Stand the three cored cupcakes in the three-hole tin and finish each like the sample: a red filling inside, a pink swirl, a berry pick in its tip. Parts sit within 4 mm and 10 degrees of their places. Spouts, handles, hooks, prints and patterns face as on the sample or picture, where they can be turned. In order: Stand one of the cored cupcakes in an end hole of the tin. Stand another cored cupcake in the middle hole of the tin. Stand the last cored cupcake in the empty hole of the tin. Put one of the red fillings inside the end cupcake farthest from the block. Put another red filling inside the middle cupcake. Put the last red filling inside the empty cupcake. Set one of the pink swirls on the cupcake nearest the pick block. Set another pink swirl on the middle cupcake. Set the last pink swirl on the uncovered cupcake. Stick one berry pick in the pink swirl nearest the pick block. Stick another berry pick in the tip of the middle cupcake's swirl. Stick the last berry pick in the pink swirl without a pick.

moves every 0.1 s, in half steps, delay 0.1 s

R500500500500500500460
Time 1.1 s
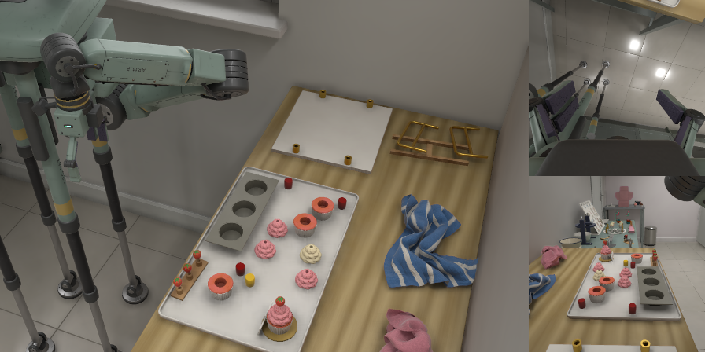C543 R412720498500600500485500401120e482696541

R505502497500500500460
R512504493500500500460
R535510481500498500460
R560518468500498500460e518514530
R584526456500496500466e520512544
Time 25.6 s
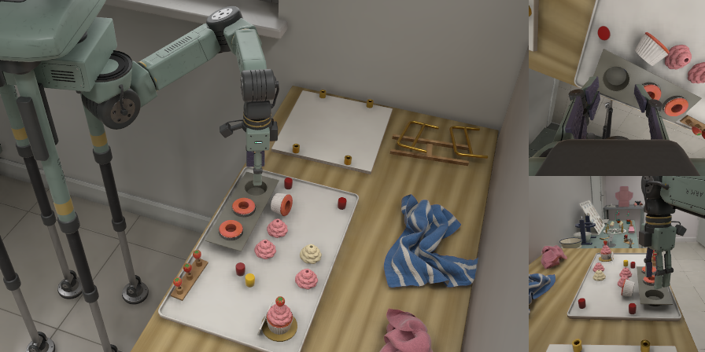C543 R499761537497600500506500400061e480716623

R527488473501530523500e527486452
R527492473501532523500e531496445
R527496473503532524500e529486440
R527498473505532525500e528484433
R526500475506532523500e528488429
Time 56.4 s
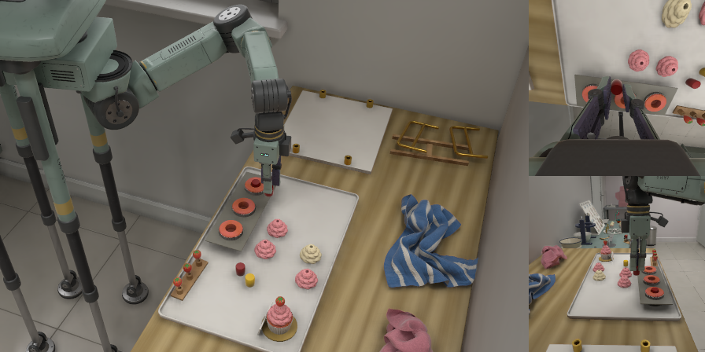C543 R503757520501600500476500403019e486706608

R446520492
R476516497
R494512498
hold
hold
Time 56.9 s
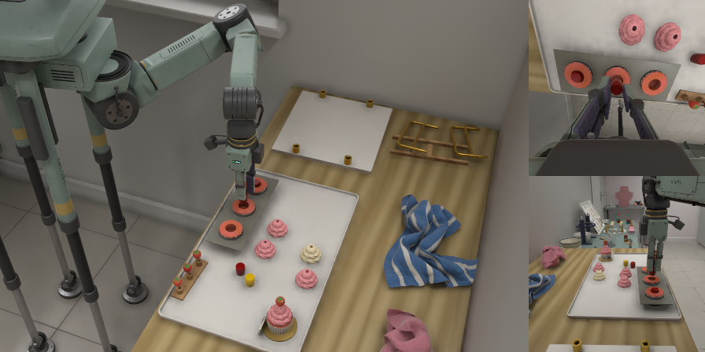C543 R491761519500600500475500403019e485706609

hold
hold
R500504500
R500508500
R500514500
R500518500
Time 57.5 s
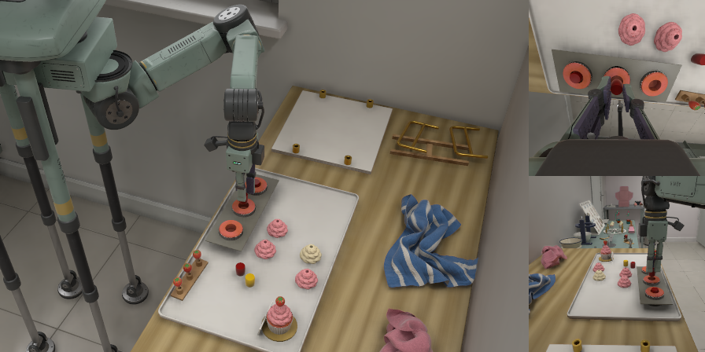C543 R491762518500600500475500403019e486707609

R500522500
R500522500
R500520500
R500516500
R500512500
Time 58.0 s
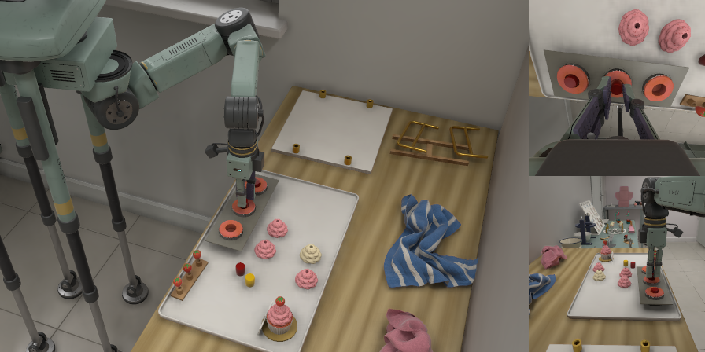C543 R491767519500600500475500403019e486709609

hold
R500502500
hold
hold
R500500500502500501510
hold
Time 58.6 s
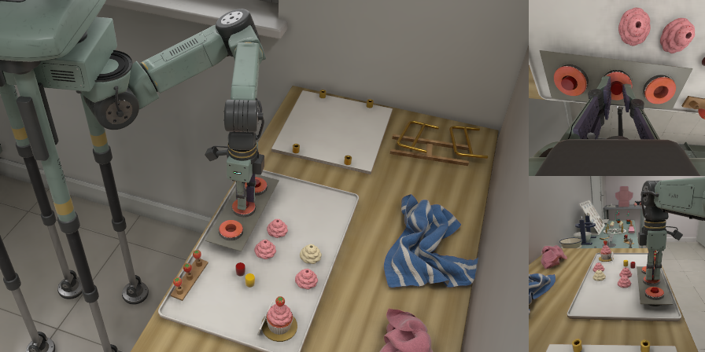C543 R491768518500600500475500403019e487710609

R500500500500500500500
hold
R500496500
R500490500
R501480490500502500506
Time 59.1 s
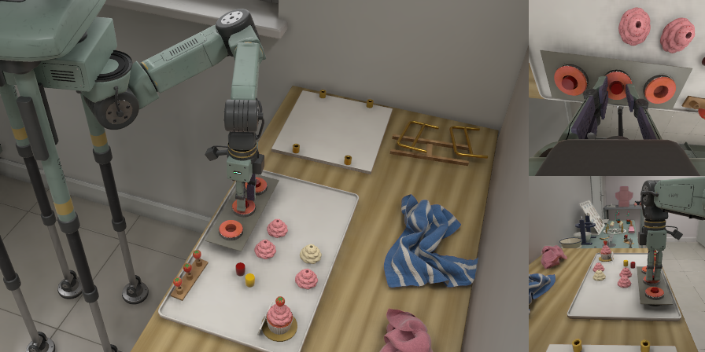C543 R491768518500600500475500403029e487710609

R500472471
R500472444500504500500
R499482418500506500500
R498494401500508500500
R498502395500508500500
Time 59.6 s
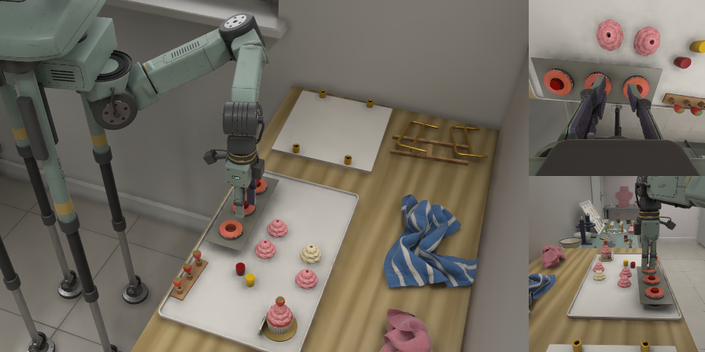C543 R491762506500600500471500404035e490707599

R499508398500506500500
R500512396498506499500
R500520404498506499500
R500526416498506499500
R501528442
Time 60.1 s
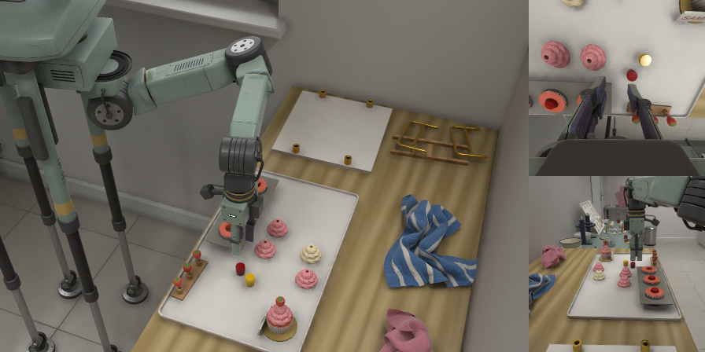C543 R490765480499600501466500406035e494708572

R500522473499502498500
R500516492
hold
hold
hold
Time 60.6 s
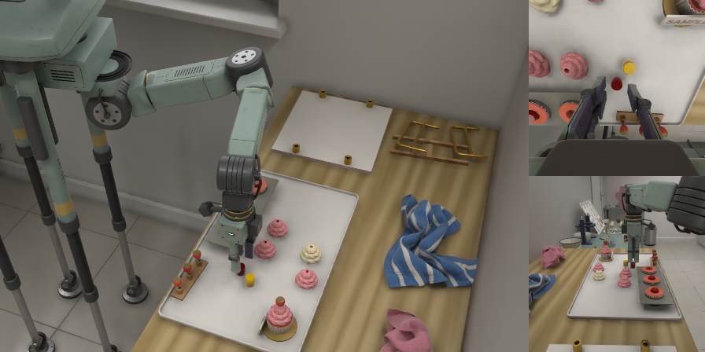C543 R490770474500600500464500407035e494711565

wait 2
R500506500
R502510501
R502516501
R502516501500500500492
R500514500
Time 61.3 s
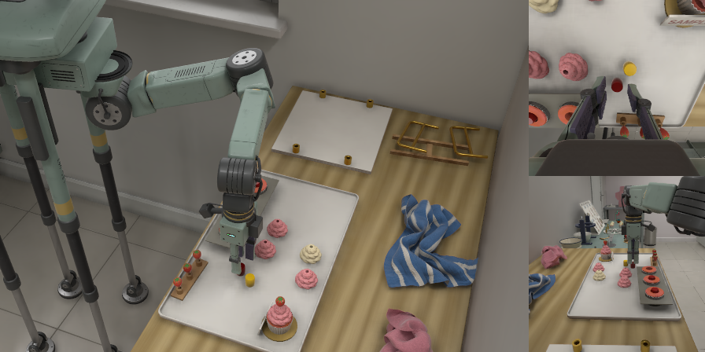C543 R490771475500600500464500407035e495711565

R500510500
hold
hold
R500500500500500500492
hold
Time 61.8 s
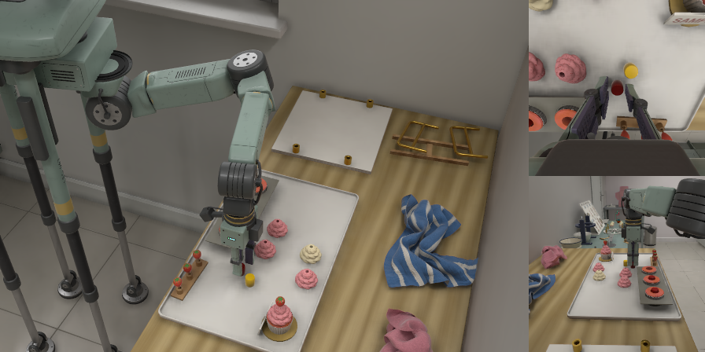C543 R490774475500600500464500407028e495712565

hold
hold
hold
hold
R500490500
R499476504
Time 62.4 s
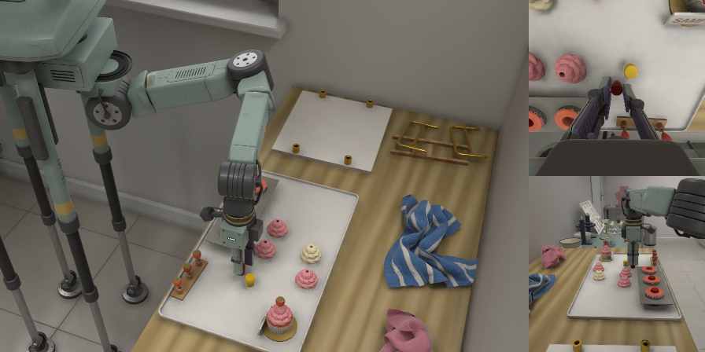C543 R490773475500600500464500407020e495712565

R494454519
R490438541500502500500
R482442568e489464566
R477456589499502502500e486470588
R475476597501502502500
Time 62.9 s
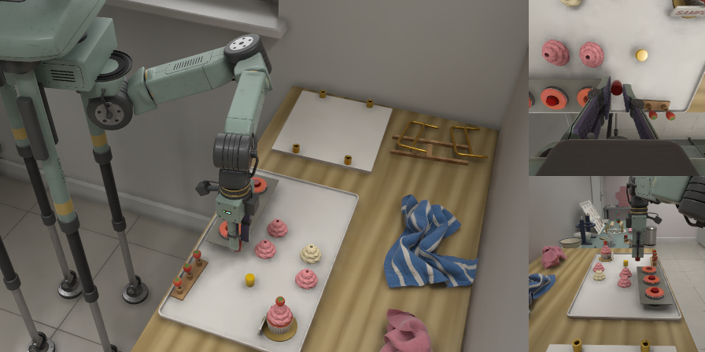C543 R488761485500600500463500407020e494706573

R477492589
R485506558502502501500
R494514527
hold
R500506500
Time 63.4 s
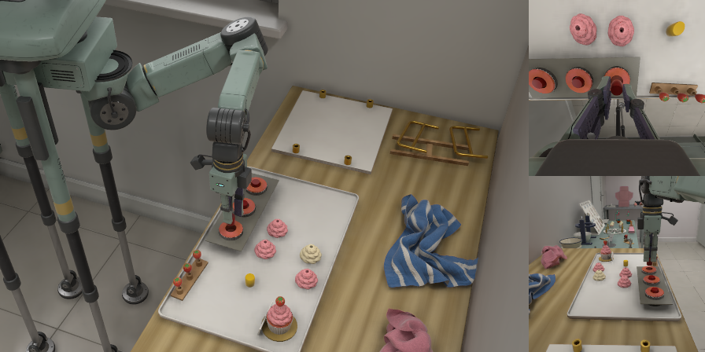C543 R484761500500600500462500407020e491705590

hold
hold
hold
R500504500
R500508500
R500514500
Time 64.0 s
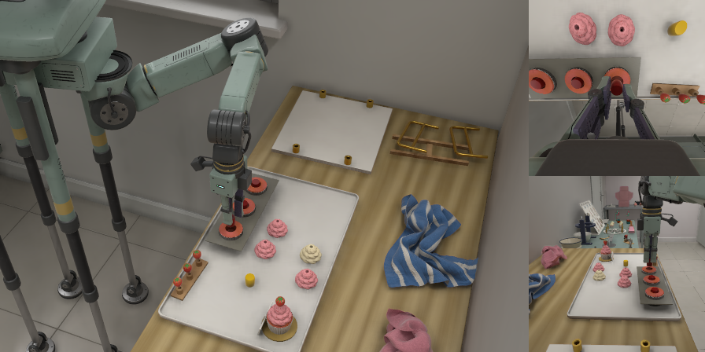C543 R484762500500600500462500407020e491705590

R500518500
R500522500
R500522500
R498520499
R500516500
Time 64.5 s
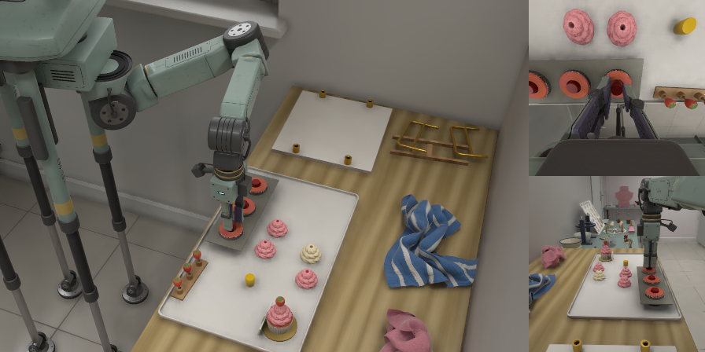C543 R484767500500600500462500407020e492707590

R500512500
hold
R500502500
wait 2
R500500500500500500510
hold
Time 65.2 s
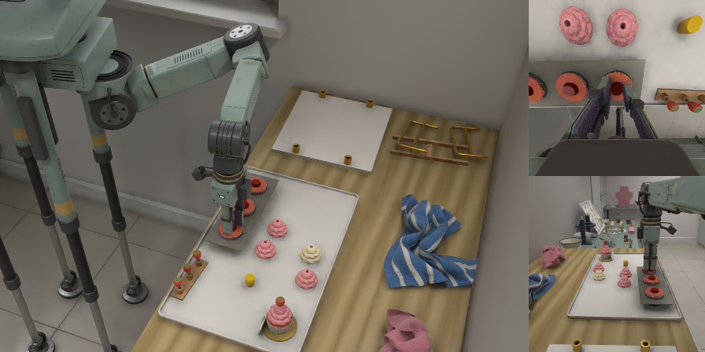C543 R484769500500600500462500407020e493709590

hold
hold
hold
hold
R500496500
R500490500
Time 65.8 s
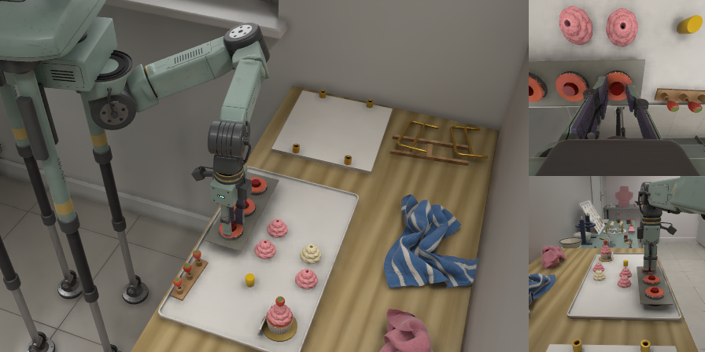C543 R484769500500600500462500407030e493709590

R509482497500500500526
R524476489
R547478476500502500500
R569488466
R578502463498502499500
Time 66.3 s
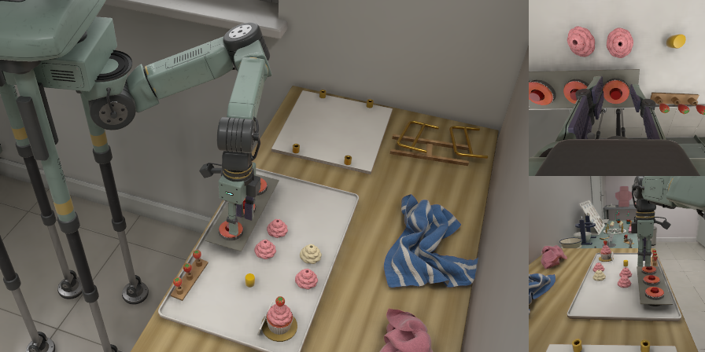C543 R490764497500600500461500408049e493707588

R575510464
R554514474499502498500
R527516487501502498500
R507512496
hold
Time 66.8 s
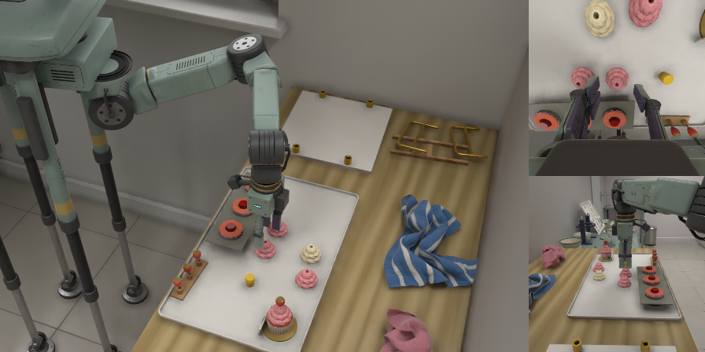C543 R504767490500600500460500408056e495711580

R500502500
hold
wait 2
R500508500
R500516500
R500528500
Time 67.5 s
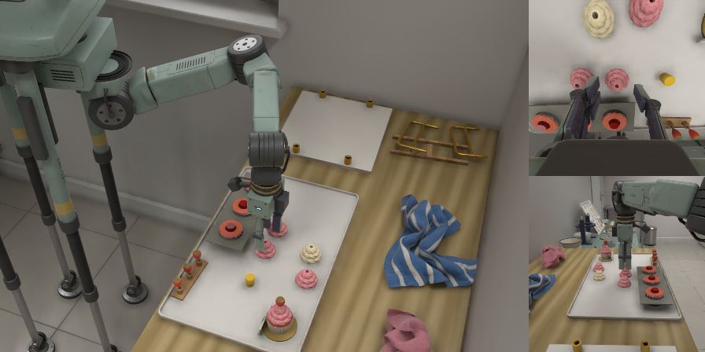C543 R504768490500600500460500408056e495711580

R501534498
R501536498
R500534500
R500526500
R500516500
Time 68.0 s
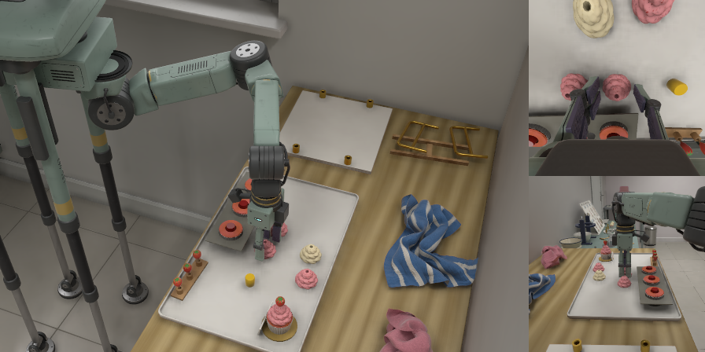C543 R504776490500600500460500408056e496715580

hold
hold
hold
R500500500500500500489
hold
hold
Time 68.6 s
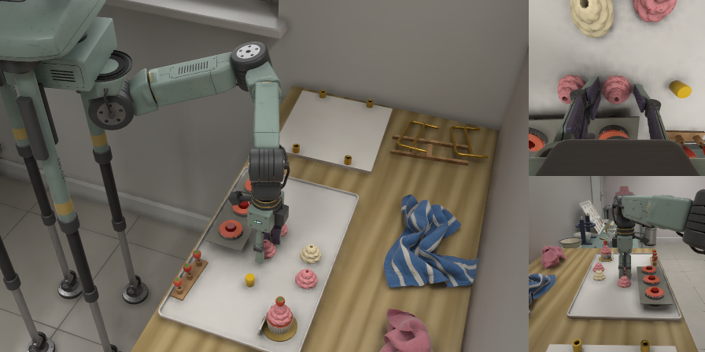C543 R504778490500600500460500408054e496716580

hold
hold
R500500500500500500497
hold
R500500500500500500496
